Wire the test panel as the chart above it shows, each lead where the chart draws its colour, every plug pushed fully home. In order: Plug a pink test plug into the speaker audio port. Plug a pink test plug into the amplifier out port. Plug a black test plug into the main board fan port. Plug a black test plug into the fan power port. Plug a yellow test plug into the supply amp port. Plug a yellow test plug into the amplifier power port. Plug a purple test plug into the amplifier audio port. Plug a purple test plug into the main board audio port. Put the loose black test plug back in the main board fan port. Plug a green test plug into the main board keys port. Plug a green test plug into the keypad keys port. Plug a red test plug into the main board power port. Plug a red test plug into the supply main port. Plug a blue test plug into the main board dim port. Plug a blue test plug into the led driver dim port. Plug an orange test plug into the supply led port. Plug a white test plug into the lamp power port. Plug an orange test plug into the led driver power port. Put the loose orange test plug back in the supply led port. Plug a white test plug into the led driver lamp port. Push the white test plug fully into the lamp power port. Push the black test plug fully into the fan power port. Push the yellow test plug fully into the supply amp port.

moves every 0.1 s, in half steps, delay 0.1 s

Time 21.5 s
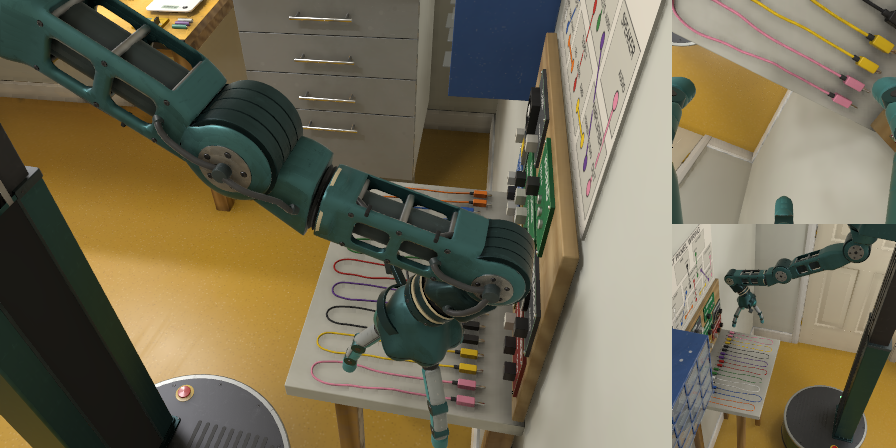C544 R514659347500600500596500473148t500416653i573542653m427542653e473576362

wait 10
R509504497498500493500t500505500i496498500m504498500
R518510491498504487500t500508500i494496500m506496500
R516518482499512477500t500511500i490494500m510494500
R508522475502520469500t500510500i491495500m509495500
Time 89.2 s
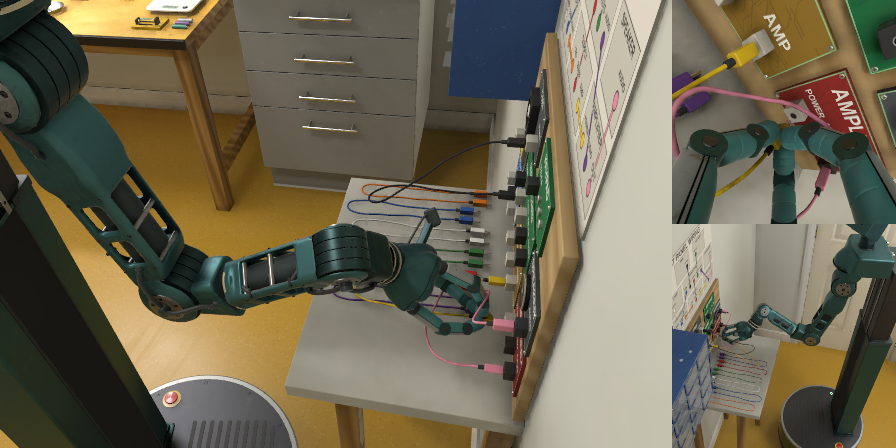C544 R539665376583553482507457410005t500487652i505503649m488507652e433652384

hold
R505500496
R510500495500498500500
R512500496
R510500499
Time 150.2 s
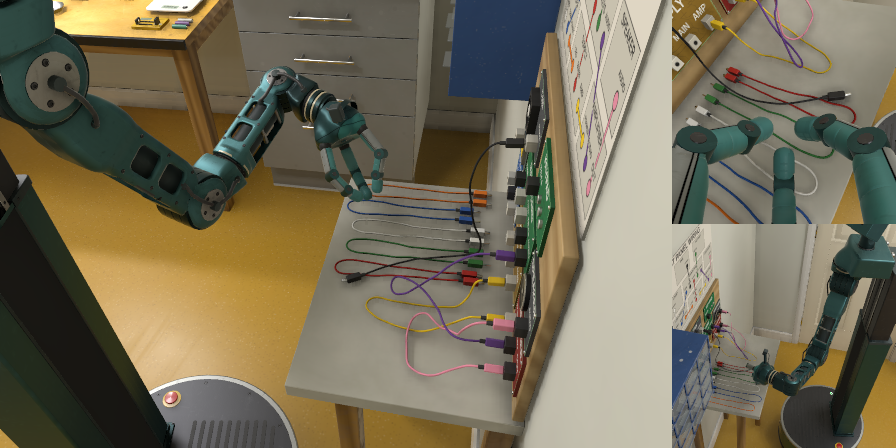C544 R502657440533560427412547498022t500481652i516509652m484509652e436641429

R545518514480500573500
R550534473499520573500
R543542428514542563500
R530542400522558552500
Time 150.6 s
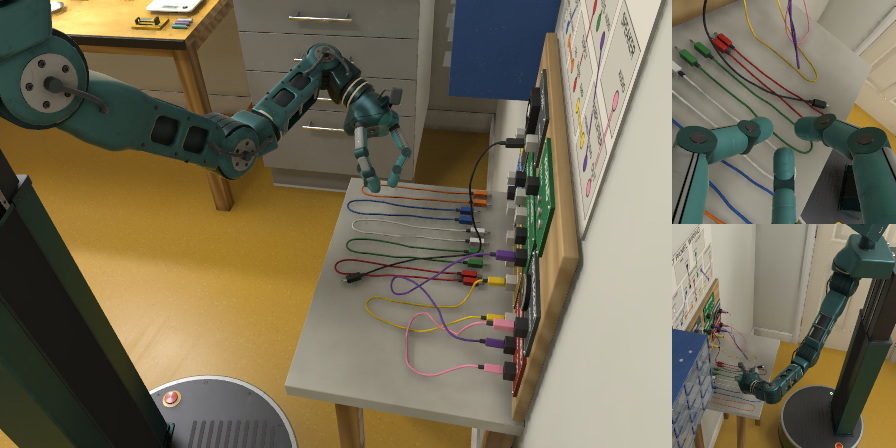C544 R511663438490560421401491506022t500481652i516509652m484509652e455625436

R511538389524568541500
R494534392523568531500
R482532416518554521500
R476532440511536512500
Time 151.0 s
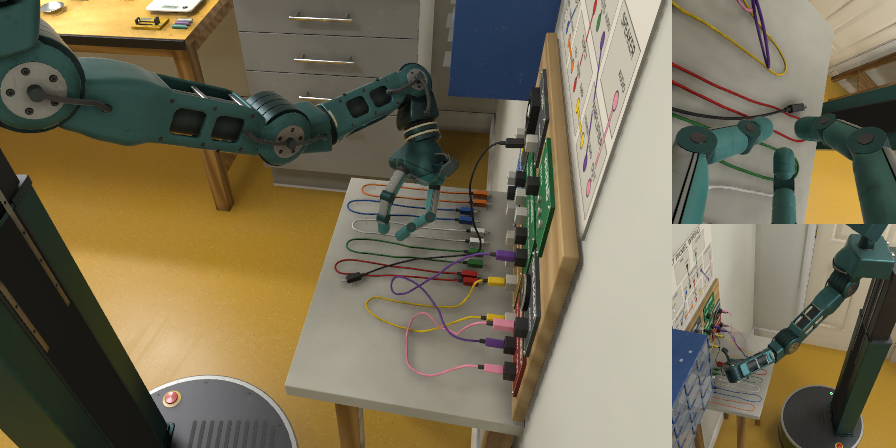C544 R510671417443562447419463545022t500481652i516509652m484509652e472618423

R477528469504518505500
R483520489
R492510497
hold
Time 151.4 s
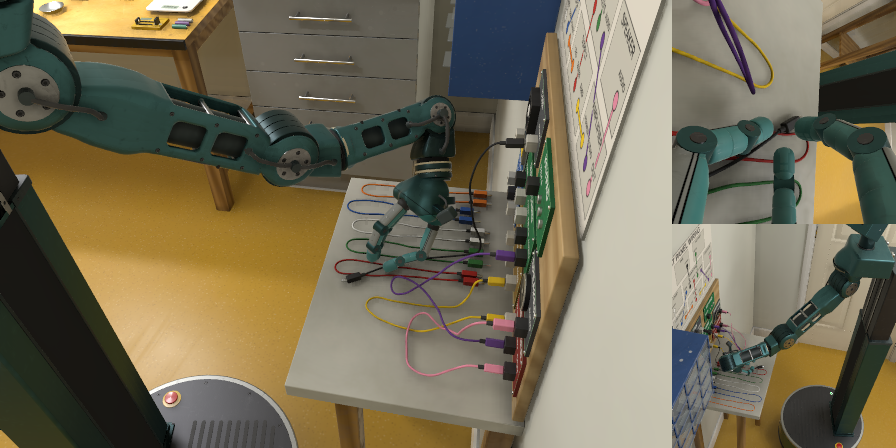C544 R506675413437562453423461551022t500481652i516509652m484509652e471622419

R500500500
hold
hold
R502496501503502495500
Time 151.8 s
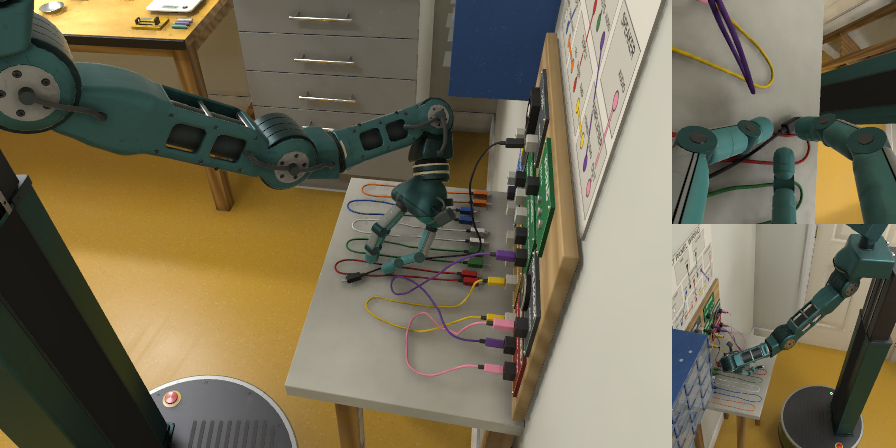C544 R506675413437562452423461551022t500481652i516509652m484509652e471622419

R504490500509504486500
R506480502516508475500
R508472503522512464500
R510466504529516454500
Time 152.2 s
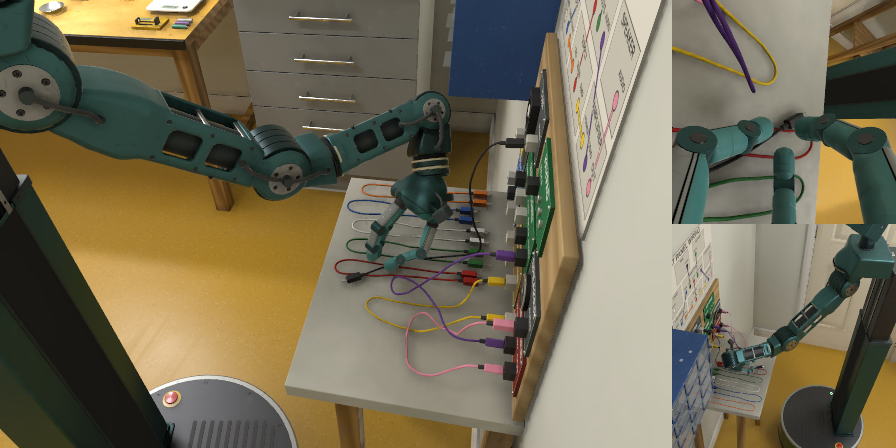C544 R507673414445574461420467551022t500481652i516509652m484509652e465630415

R510464504533518448500
R502474501529516450500
R494490498523514460500
R484512495515508476500
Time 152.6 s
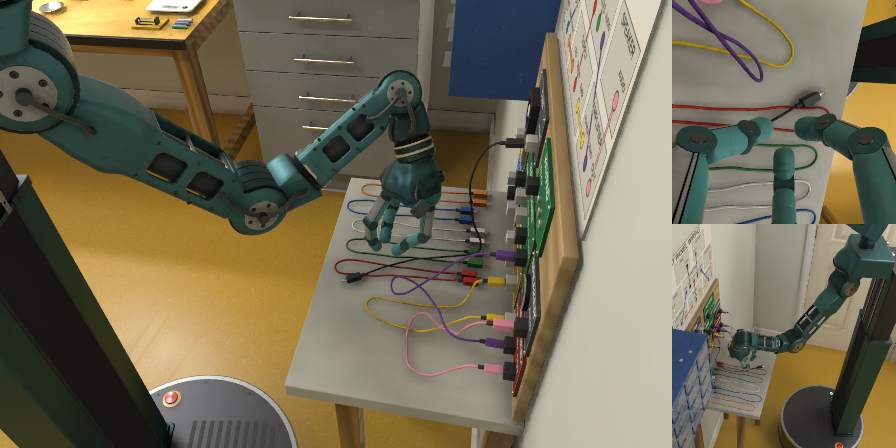C544 R509667415475596487418487556022t500481652i516509652m484509652e455640408

R479530492506504490500
R479534492502502497500
R484524495
R490512496
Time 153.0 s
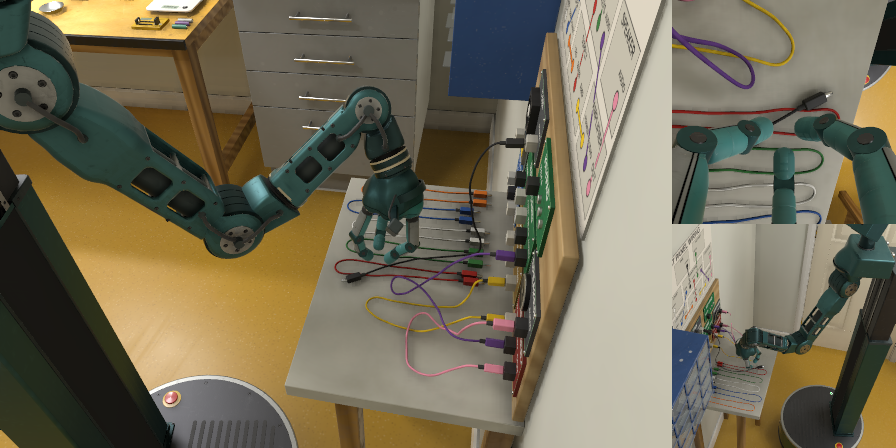C544 R505673413480598490418489557022t500481652i516509652m484509652e448645405

hold
hold
R489500495
R476498492
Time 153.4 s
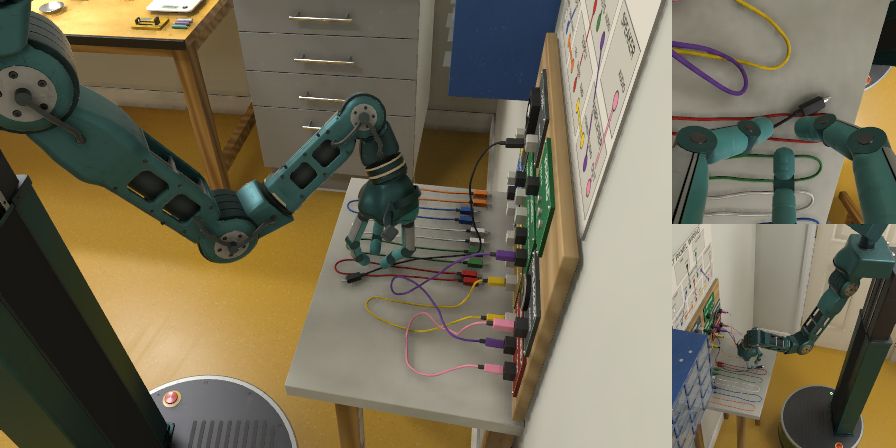C544 R504674413480598490418489557022t500481652i516509652m484509652e447645404

R464498487
R459502486
R465510488
R479518492
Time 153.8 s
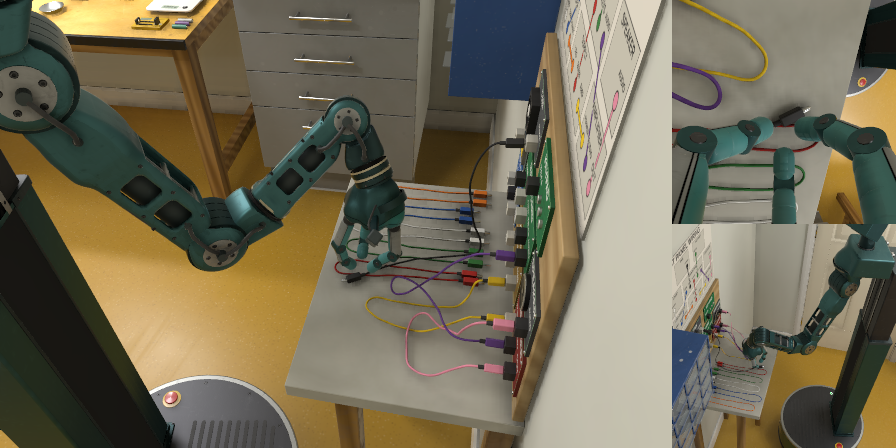C544 R497674410480598490418489557022t500481652i516509652m484509652e441648402

R493524496
R500526500
R502520501
R500514500t500502500i498499500m502499500
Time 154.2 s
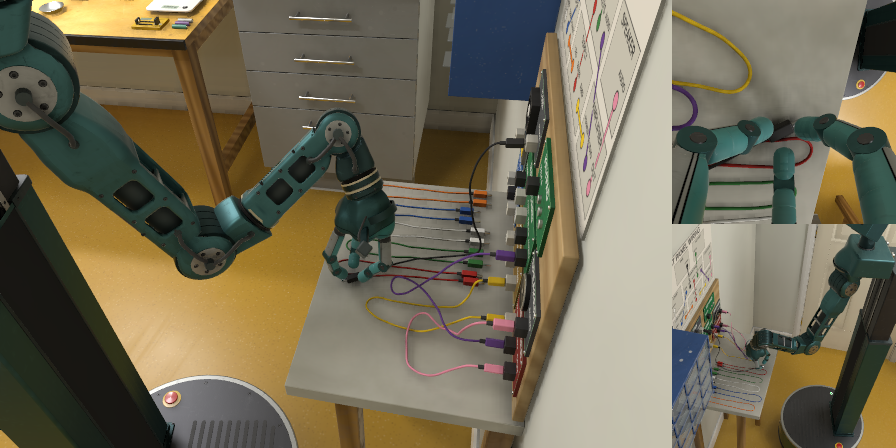C544 R495679410480597490419489557022t500481652i516509652m484509652e438649401

R502508501t500504500i497498500m504498500
R503504502
R503502502t500504500i496498500m504498500
R503504502t500504500i501500500m504498500
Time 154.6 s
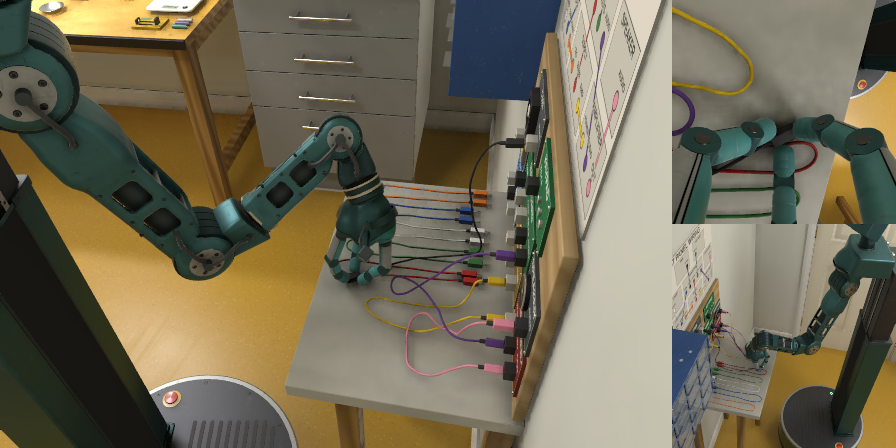C544 R496680410480597490419489557016t500484652i515509652m487508652e438649401

Rt500501500i499499500m501499500
Rt500504498i494496497m506497497
Rt500506497i491495496m508495496
hold
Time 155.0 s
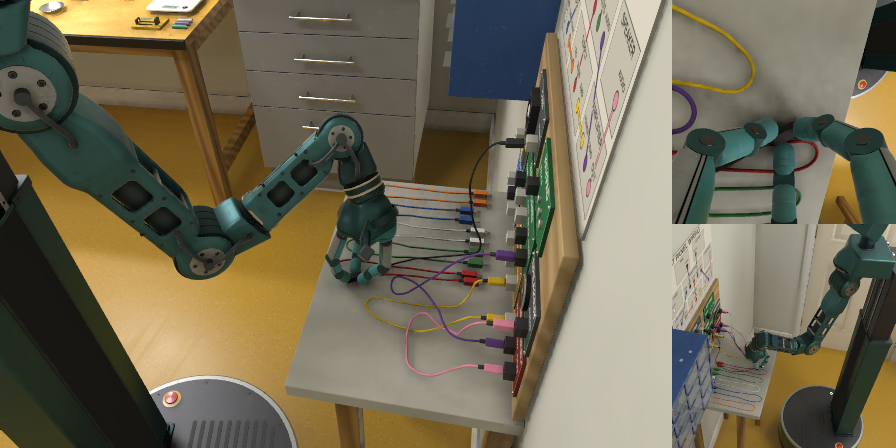C544 R496680410480597490418489557014t500486652i515508652m488507653e439649401

hold
R503496499
R504488500t500507497i490494496m510494494
R506476502t500508496i490494495m511494493
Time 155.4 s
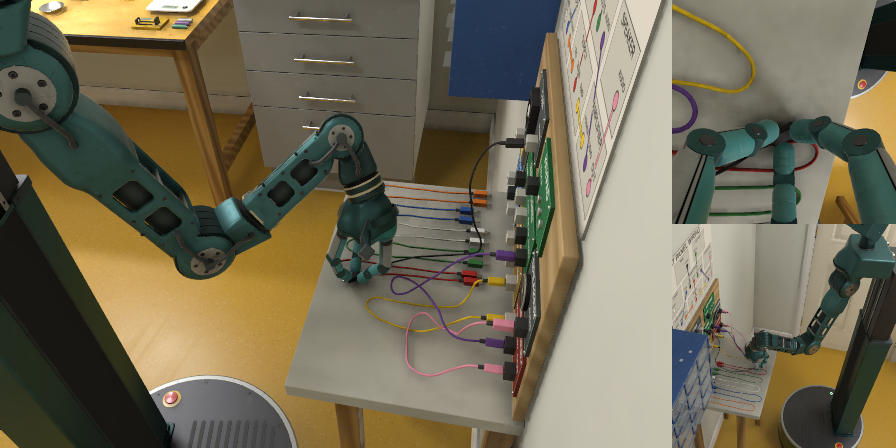C544 R496679410480597490419489557011t500486652i513507652m489507652e439649401

R505466503t500509496i489494494m512493493
R505462503t500510496i489494494m513493493
R506466502t500510495i488493493m514492492
R506472502t500511494i487492492m515491491
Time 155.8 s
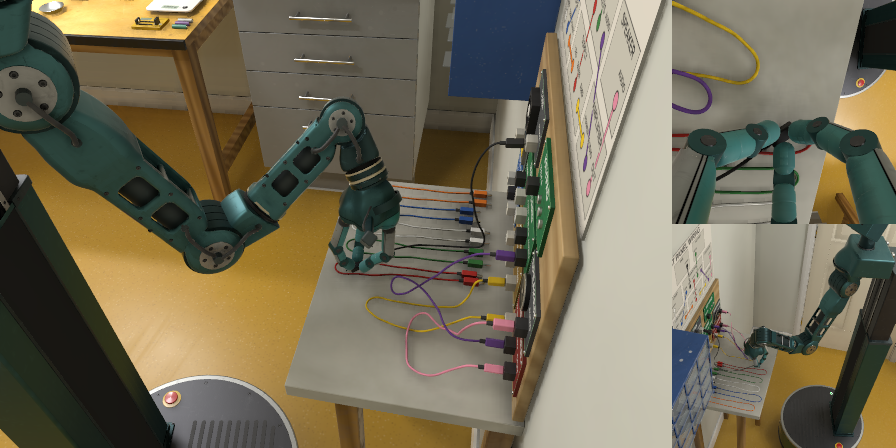C544 R497672411480598490418489557010t500487652i511507652m489506652e443647403

R504480500499500502500t500512494i486492491m516491490
R502488501i485491490m517490489
Rt500512494i484491490m518490489
Rt500513493i483490489m519489488
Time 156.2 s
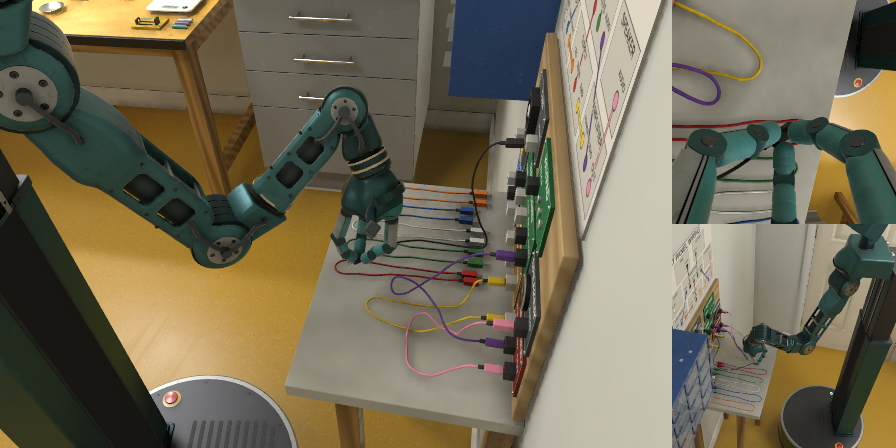C544 R498669411480597490418489557000t500492650i506504648m494503649e445646404

Rt500509495
Rt500497503i504502504m497502503
Rt500497501i502501502m499501501
Rt500504498i495497497m506496496
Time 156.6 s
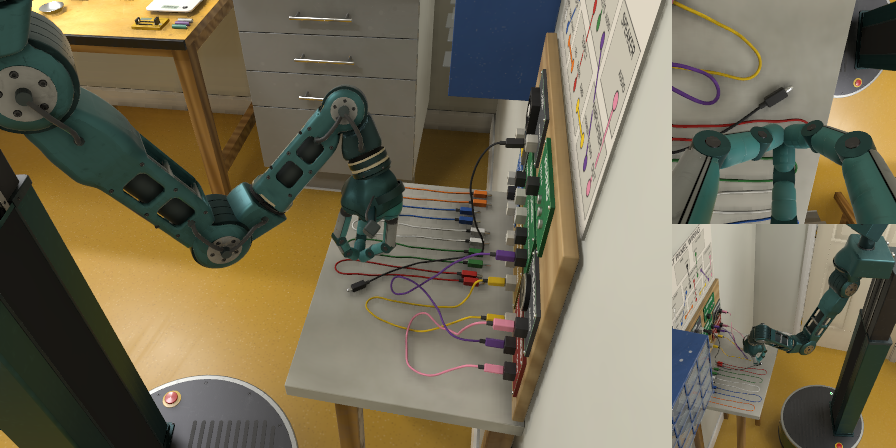C544 R498669411480597490418489557002t500490651i508505651m493504651e445646404

Rt500499501i501501501m499501501
Rt500505498i494497497m506497497
Rt500510495i487493492m513492492
Rt500498501i502501502m498501502
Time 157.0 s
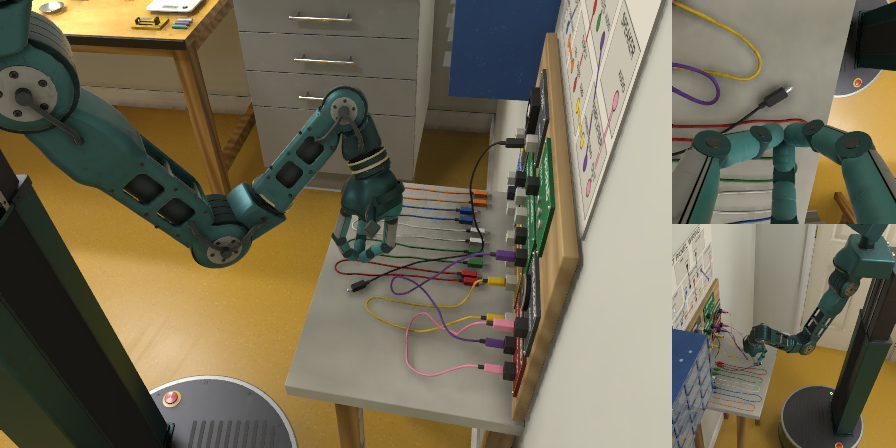C544 R498669411479597490418489557000t500492651i507504650m494504650e445646404

Rt500491502i508504502m492505502
hold
hold
hold
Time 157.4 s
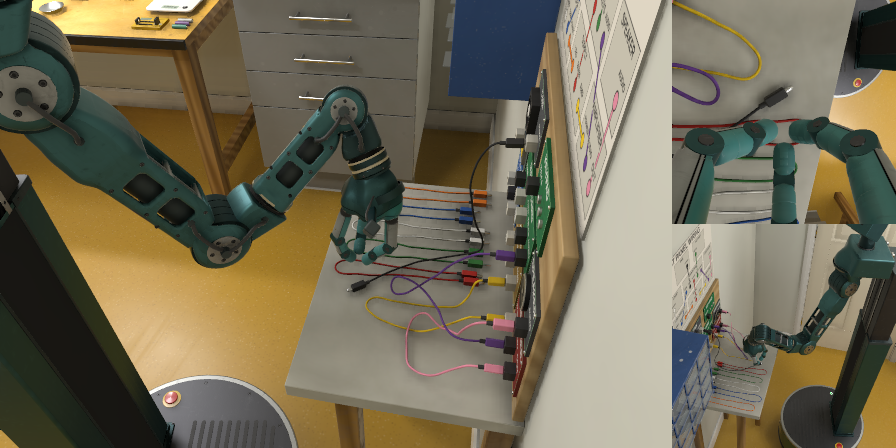C544 R498669411479597490418489557016t500483653i514508652m486508652e445646404

R504504500t500496500i504502500m496502500
R510512504
R517516506t500498500
R525520509
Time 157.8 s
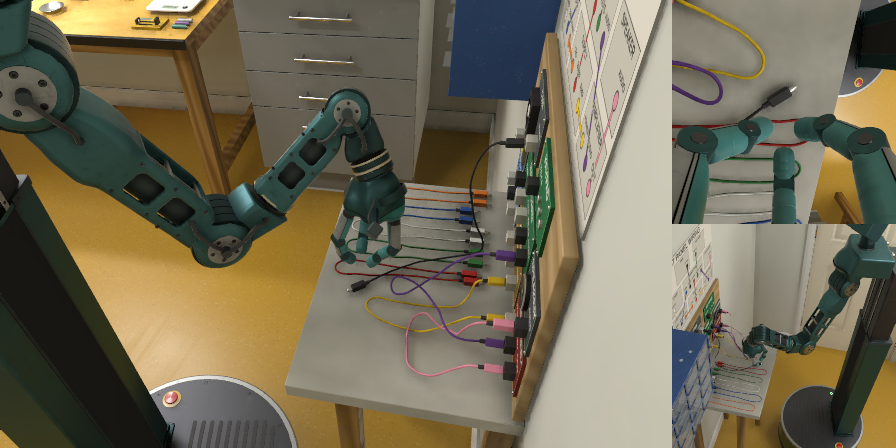C544 R500671412479597490418489557023t500480652i517510652m483510652e445646404

R527518510t500501500i500500501
R522512507
R514506504
Rm501500500
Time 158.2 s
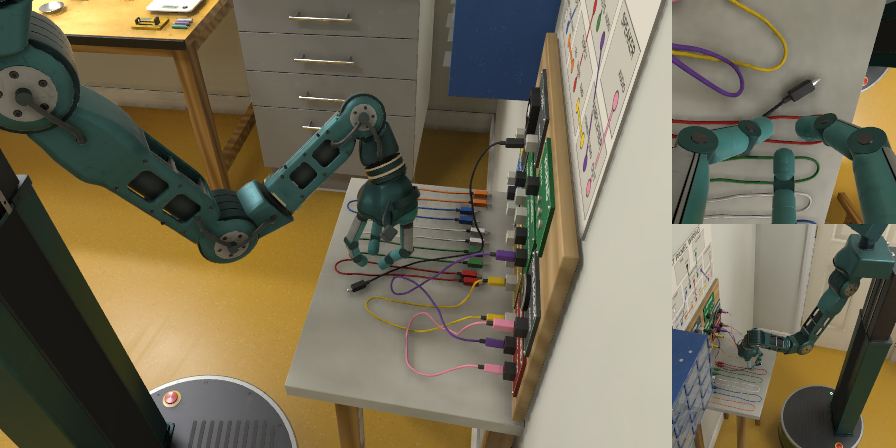C544 R504674413479597490419489557022t500481652i517510653m483510652e448645405

hold
hold
hold
Re495494497
R500502500e493486496
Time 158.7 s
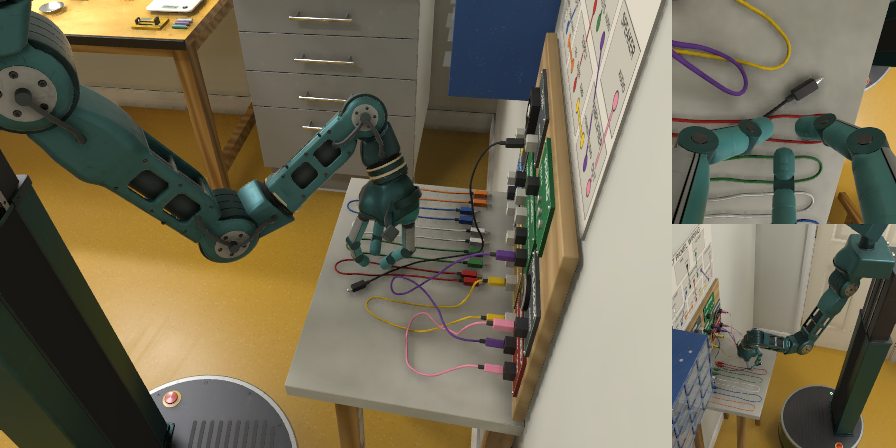C544 R505674413479597490418489557022t500481652i517510653m484509652e448644405

Re489478495
Re487474494
Re487470494
R500500500e489470495
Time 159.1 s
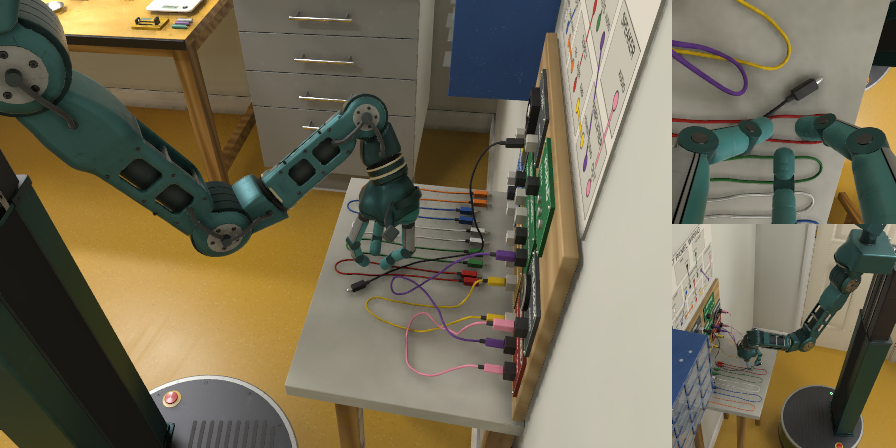C544 R504674413479597490418489557022t500481652i517510653m484509652e446639404

Re489472495
Re490476496
R500498500
Re497492498
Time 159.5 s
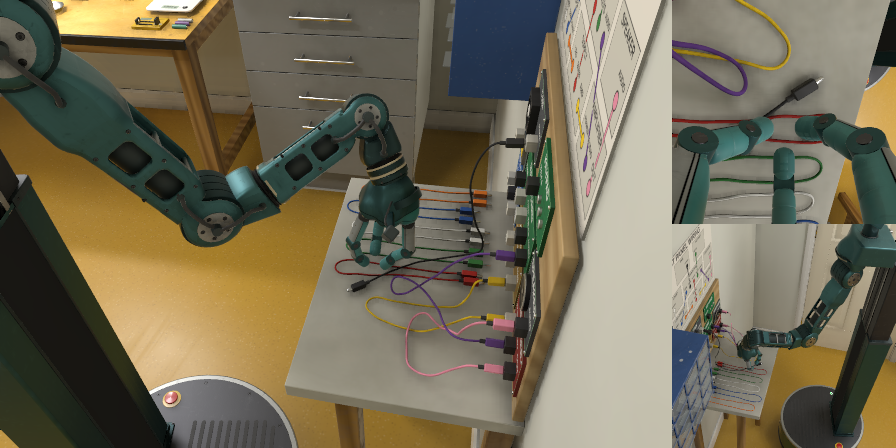C544 R504674413479597490419489557022t500481652i517510653m484509652e444634403

R500498500
hold
hold
hold
R489496503496498510500t500503500i496498500m502499500
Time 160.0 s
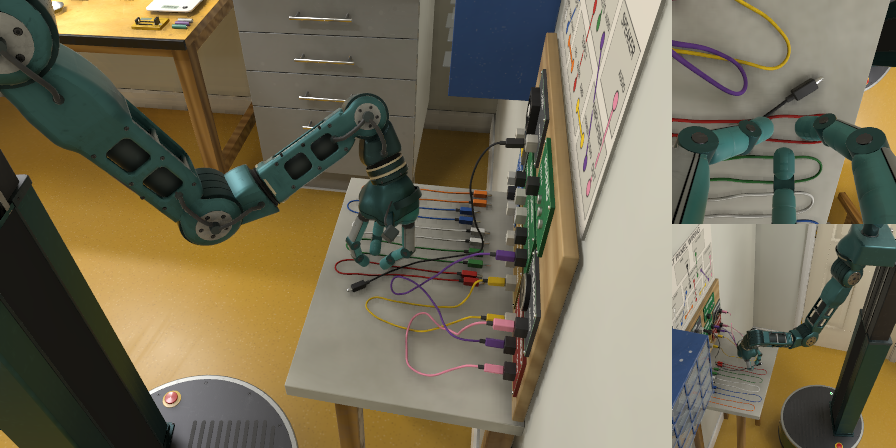C544 R504674413479597490418489557022t500481652i517510653m484509652e444633403

R479494503489496521500t500505500i495497500m504498500
R483492501480494539500t500505500i495497499
R493490500474492550500t500505500i495497499m504498500
R512490496475492548500t500505500i496498500m504498500
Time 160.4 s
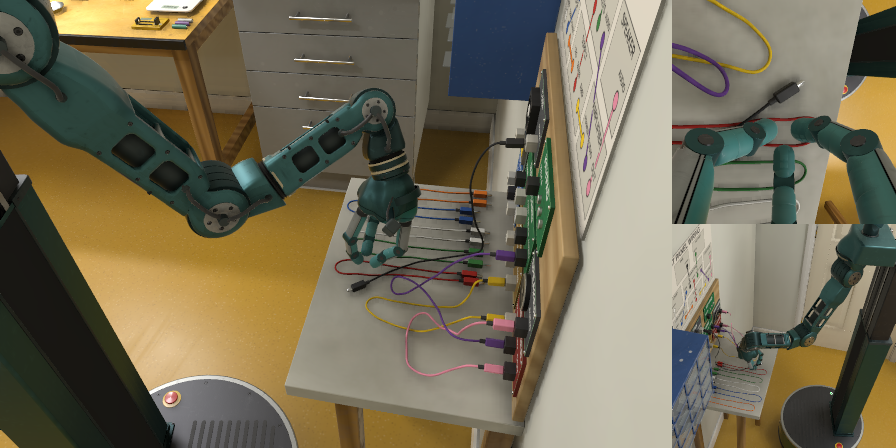C544 R501672413461590479420478556013t500486652i512507653m487508652e453628408

R529494492479494541500i497498500m504498500
R532502490485496528500t500503499i496497498m505497498
R528512489491498518500t500501500i499499500m501500500
R517520492495498508500m501500500
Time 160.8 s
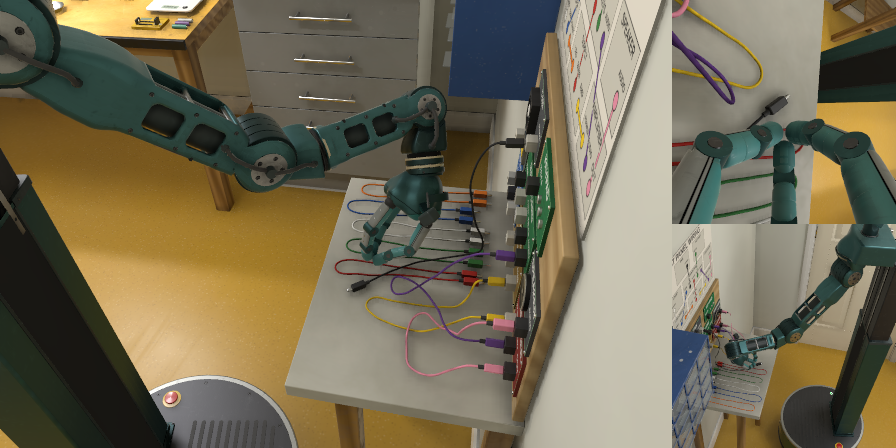C544 R505672411440572465425465557003t500491652i508505652m491505652e469613414

R509522496498500503500m500500501
R502518501
hold
hold
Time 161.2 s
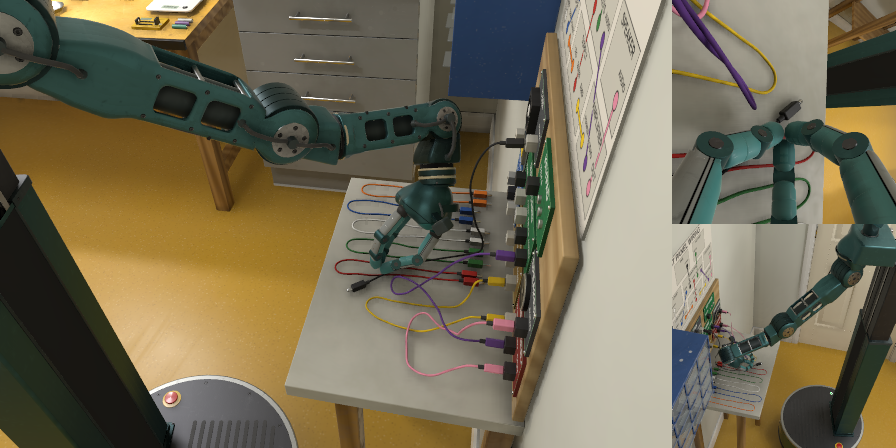C544 R507675411438569464427464557003t500490653i509505653m491505653e473608416

hold
R494492494503504492500
R487484487507508485500
R476480478509514482500
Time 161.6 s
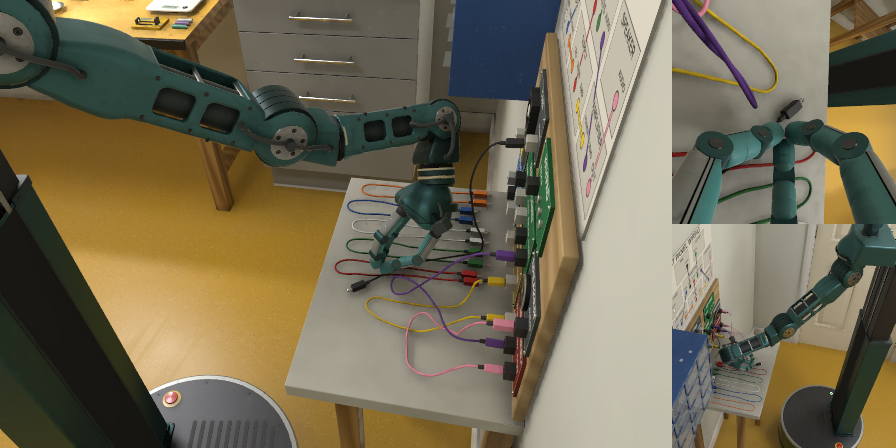C544 R506674410441574468426467559003t500491653i509505653m491505653e467615413

R468474475511516479500t500499500
R461482475509514482500t500495500i504502500m496502500
R456498479506508490500t500498500i501501500m499501500
R464514487502504497500t500495500i505503500m495503500
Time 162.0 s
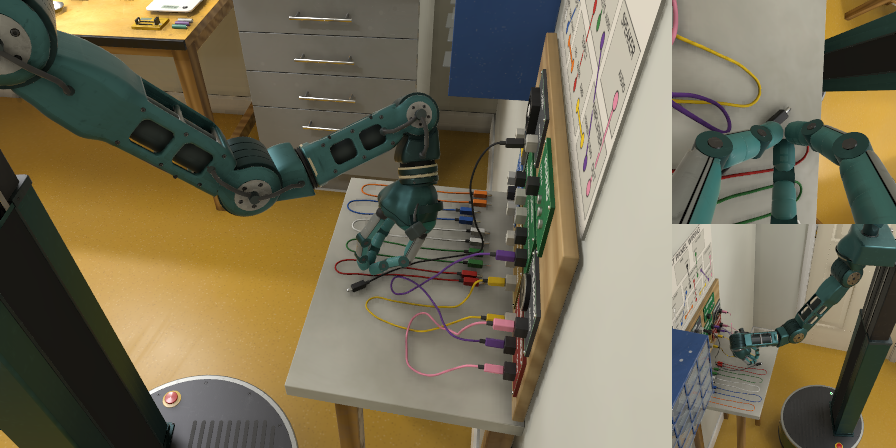C544 R500671406448583478428472563007t500488653i510506653m490506652e455627405

R477522495t500493500i506504500m494504500
R493524500
R502526501t500496500
R506522502
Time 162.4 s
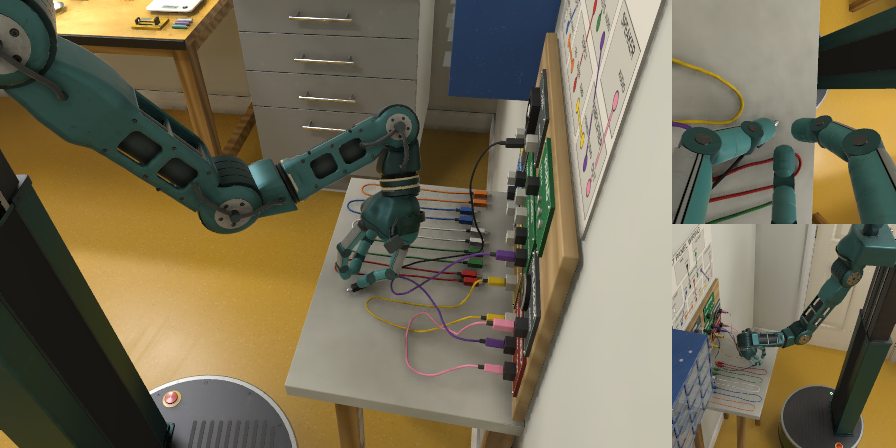C544 R496675405449583479428472564020t500481653i516509652m485509652e452629404

R506516502t500501500i499500500m501500500
R504510500t500505500i496497500m504497500
R504506500
Rt500505500i495497500m504497500
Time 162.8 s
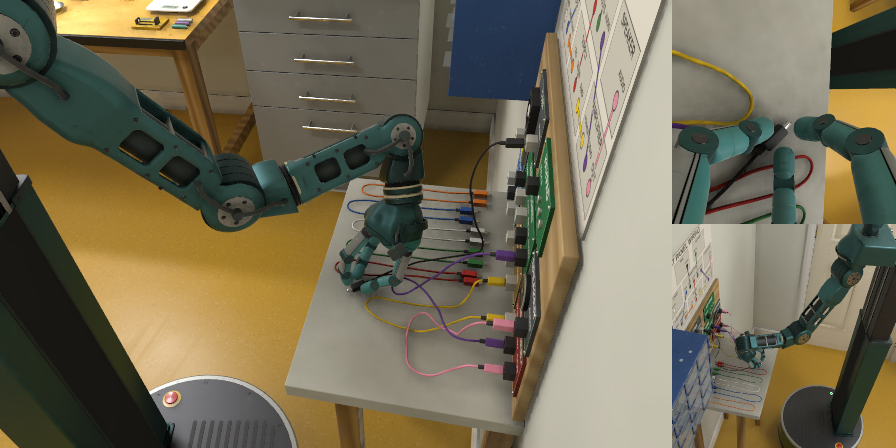C544 R497678405448583478428472564017t500483653i514508653m486508653e453628405

R503502502t500503500i498499500
R503502502t500504498i495497497m505497497
R502502501t500506497i493496496m507496496
Rt500503498i496497497m505497497
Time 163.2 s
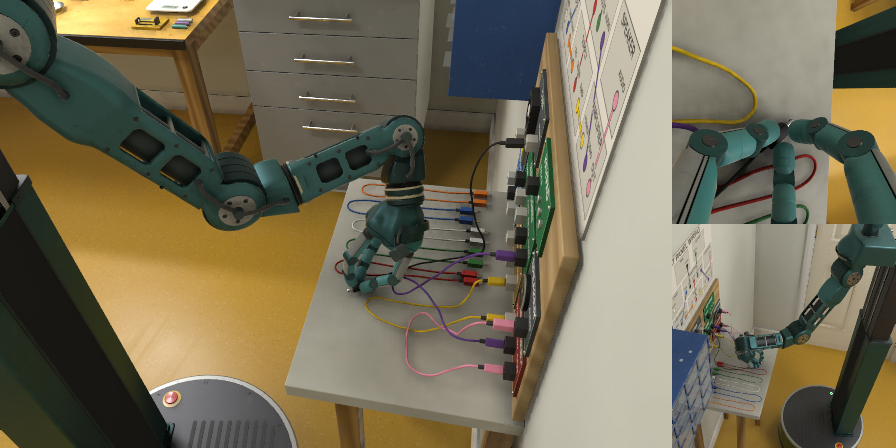C544 R498679405448583479428472564008t500488652i510506651m489506652e453628405

R500494500i499499500m503498499
R501486498
R501474498
R500464500
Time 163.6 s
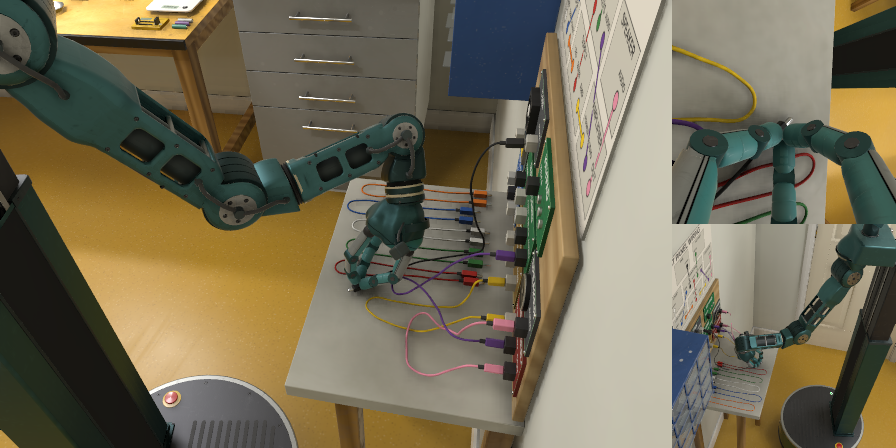C544 R498676405449583479428472564003t500489651i507504651m492505651e454628405

R500470500
R500486500
hold
hold
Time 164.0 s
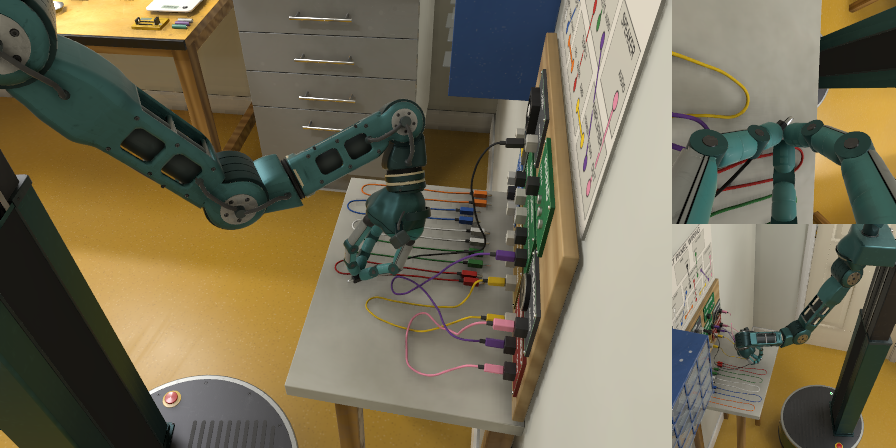C544 R498672405449583479428472564003t500489651i508504651m492505651e454628405

R500506500
R500514500
R500524500
R500528500
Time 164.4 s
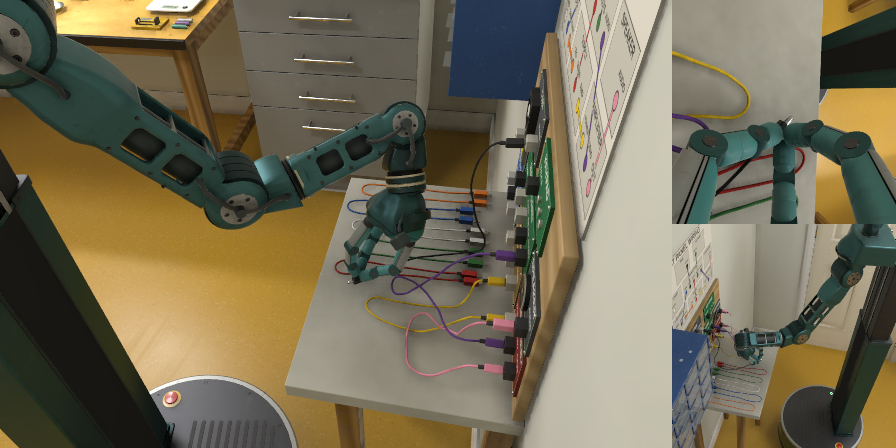C544 R498674405449583478428472564003t500489651i508504651m492505651e454628405

R500526500
R500520500
R500512500t500500501i501500500m499500500
Rt500496502i504502501m497502501
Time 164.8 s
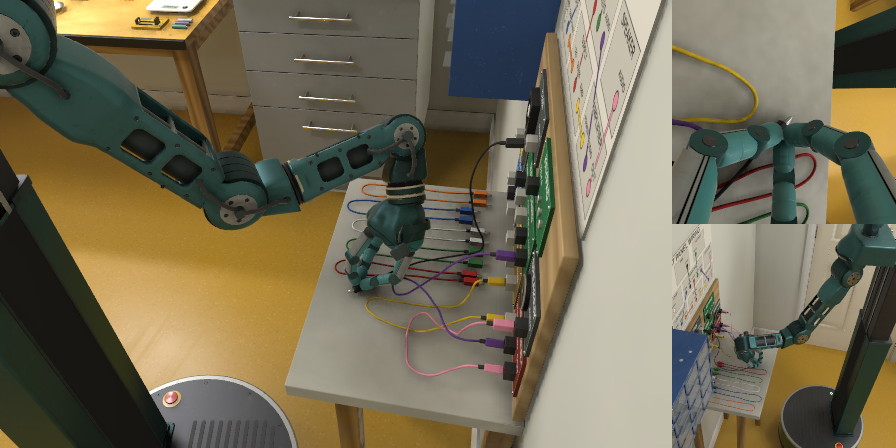C544 R498679405448583478428472564003t500490650i508504651m491505651e454628405

Rt500491502i508505502m493504501
R502502501t500493502i506503501m495503501
R511494505t500489502i506504501m493504501
R521484508499500502500t500495501m497502501
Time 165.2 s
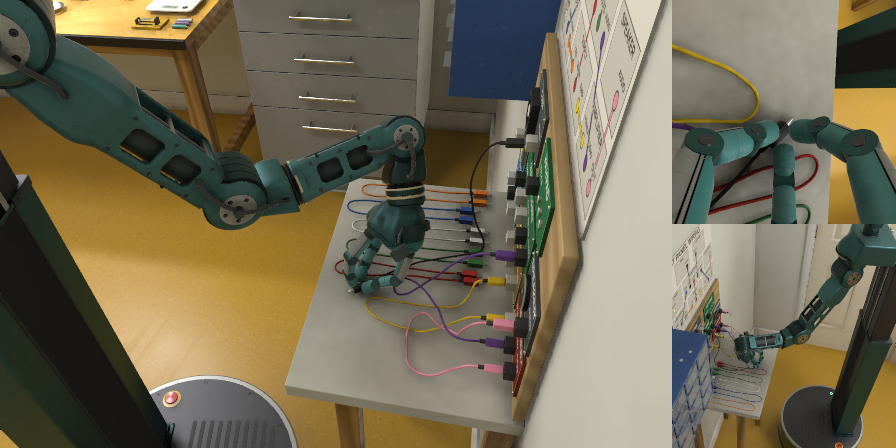C544 R499679405448583479428472564018t500483652i514508652m485508652e455627405

R531482515495498511500t500498500m498501500
R538484519493496519500t500501500
R539488517492496521500
R529494514491498518500
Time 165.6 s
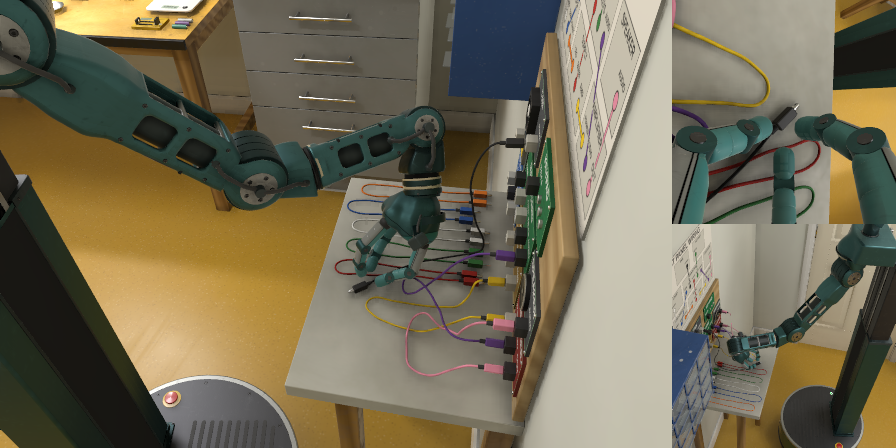C544 R506675409440575474430467564022t500481653i517510653m484509652e468616411

R515496507
R503498502498500503500
hold
R498500499
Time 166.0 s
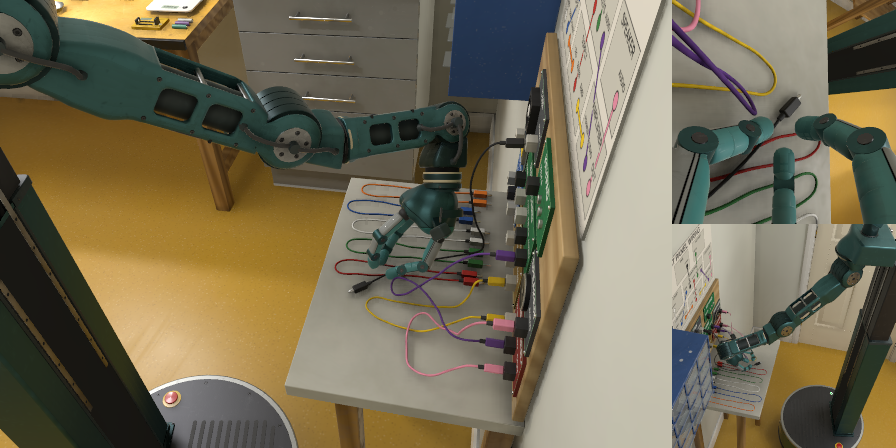C544 R508674409436571471432465565022t500481653i517510653m484509652e474607414

hold
hold
hold
hold
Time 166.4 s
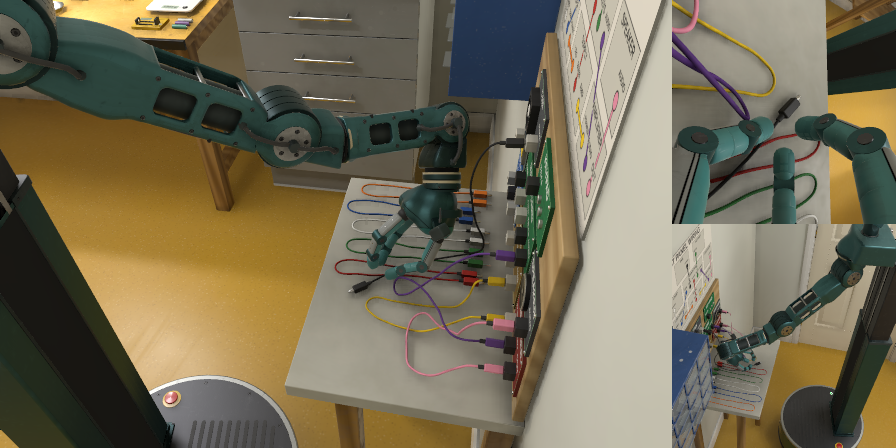C544 R508675409436572472432465565022t500481653i517510653m484509652e474608414

hold
hold
hold
hold
R496498500497494505500
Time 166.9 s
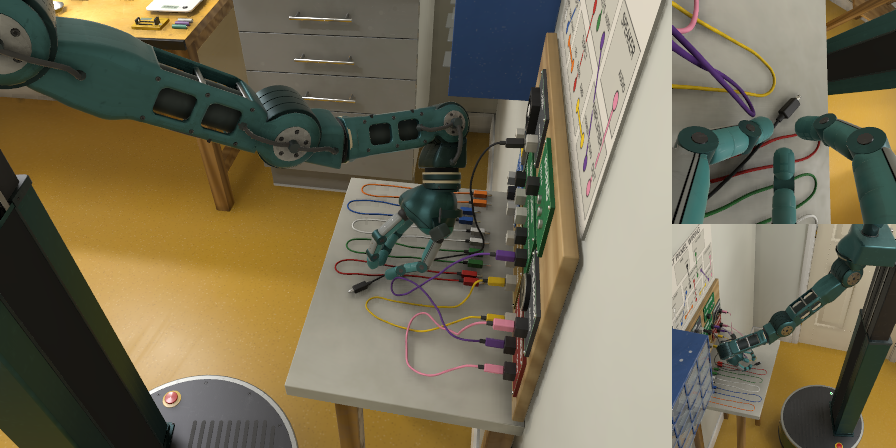C544 R508675409436572472432465565022t500481653i517510653m484509652e474608414

R488496497496488510500
R475496491495486511500
R462498485495490508500
R463504484
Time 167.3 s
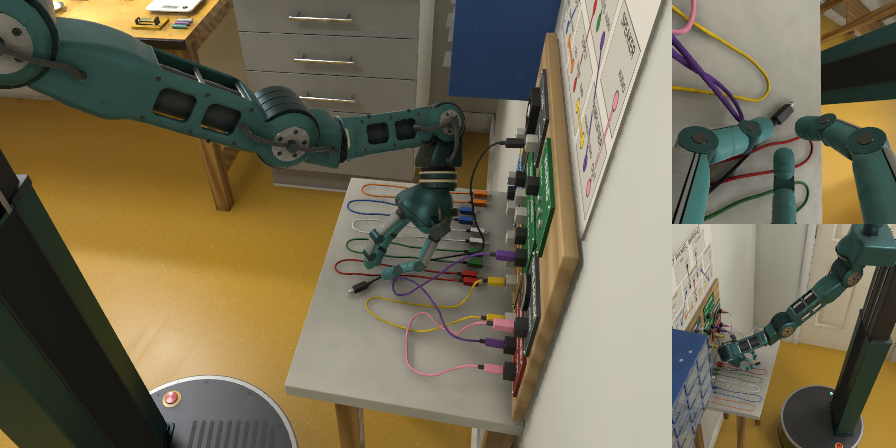C544 R503674407434566464429463560022t500481653i517510653m484509652e469613413

R471514486
R484522492
R495524497
R498522499
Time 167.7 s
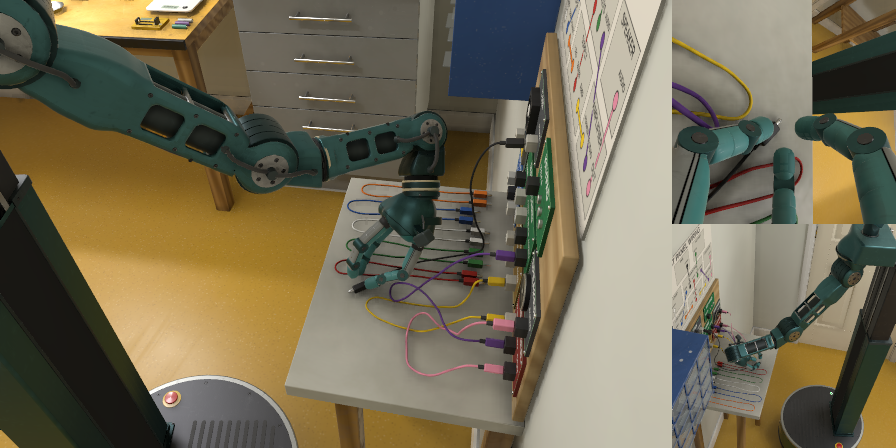C544 R499677405434566463429463560022t500481653i517510653m484509652e465617412

R500516500t500503500i497499500m502499500
R500510500t500505500i496497500m504498500
R502508501t500505500
R502508501t500505500i495497500m504498500
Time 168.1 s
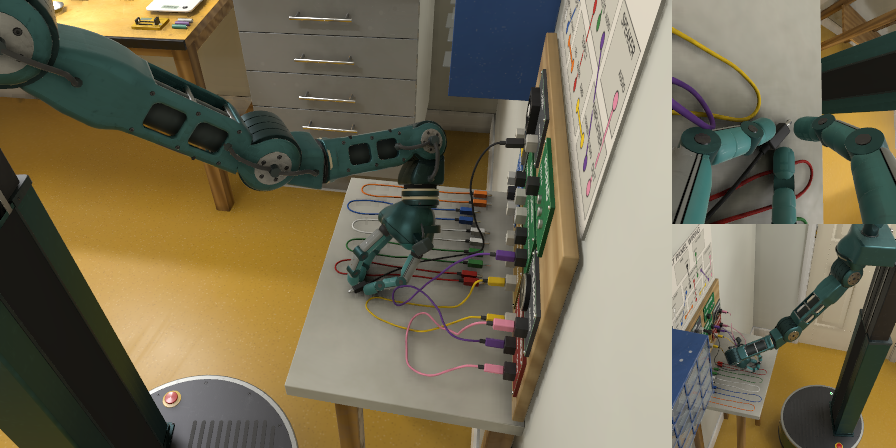C544 R499680405434566463429463560016t500485652i514508653m486508652e467616412

R502510501t500499500i499499499m501500500
Rt500503498i495497497m505497497
Rt500506497i493496496m508496496
Rt500506498
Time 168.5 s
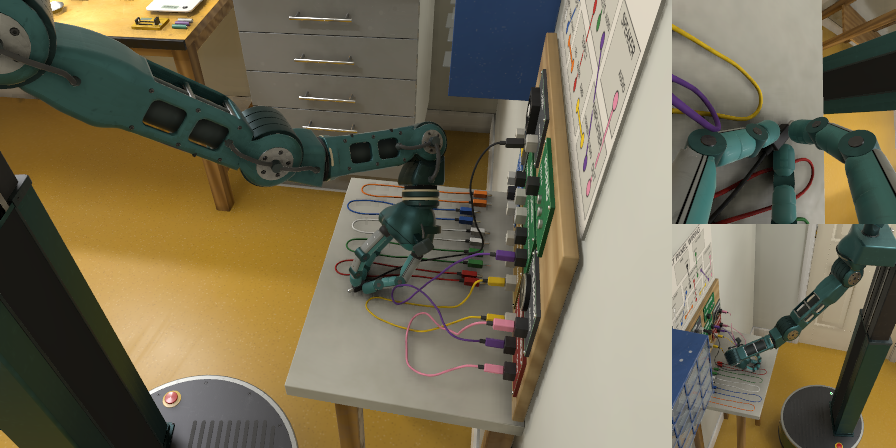C544 R499680406434566463429463560010t500487651i510506651m488507652e467615413

hold
hold
hold
R502500501
R503492502t500509496i495497497m512493494
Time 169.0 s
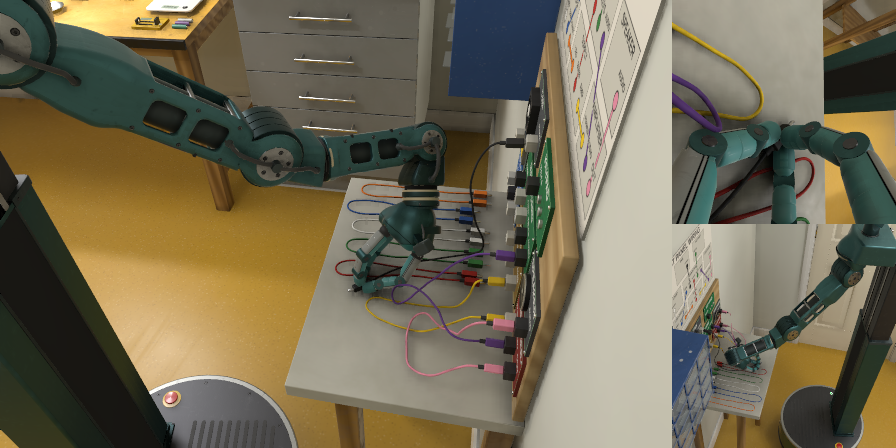C544 R499680406434566463429463560005t500488652i505503649m488507652e467616413

R507478504t500515492i488493492m519489488
R507466504t500512494i493496495m515491491
R507462504t500507497i500500501m510495495
R507464504t500509496i499499500m512493494
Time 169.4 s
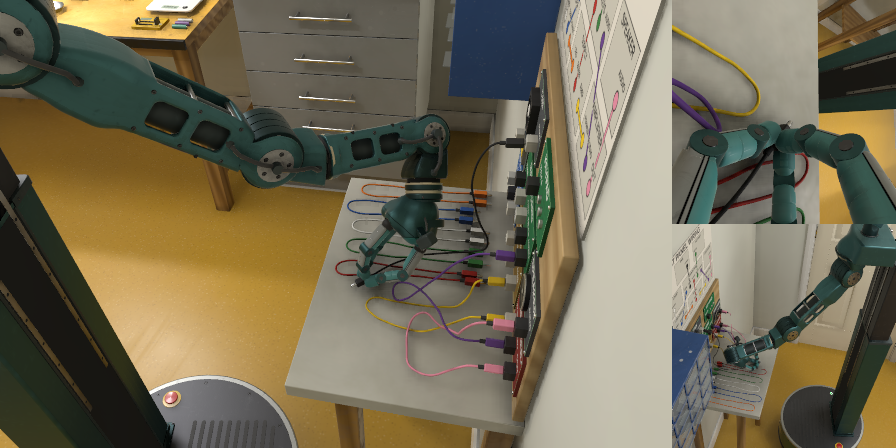C544 R501675406434566463429463560002t500488652i501501647m488507652e467616413

R508470503t500511495i497498498m514492492
R506478502t500512494i495497497m515491491
hold
R500496500i496498497
